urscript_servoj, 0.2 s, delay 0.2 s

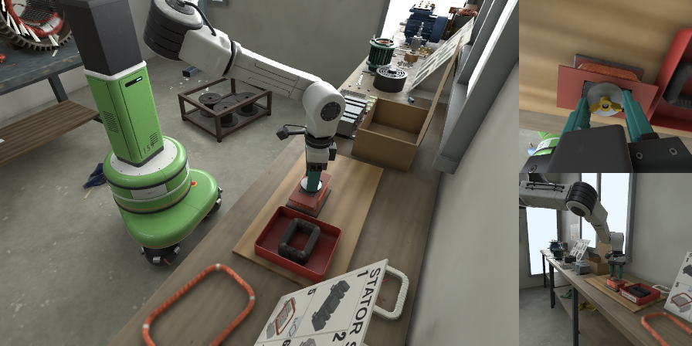R joints 63 86 -116 102 79 -65 20, 816 -189 90, 0 0 -100, 39 -92 0, 48. Torso joints 483. Base. Camera 968 -796 636, -34 67 -65, 89 47 1
servoj([1.0985, 1.4936, -2.0316, 1.7783, 1.3834, -1.1361, 0.3443])
rq_move(126)
set_torso([0.483])
set_base([0.000, 0.000, 0.0000])

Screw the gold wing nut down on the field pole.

servoj([1.0739, 1.5324, -2.0696, 1.7737, 1.4188, -1.0953, -0.5023])
rq_move(234)
set_base([0.000, 0.000, -0.0001])
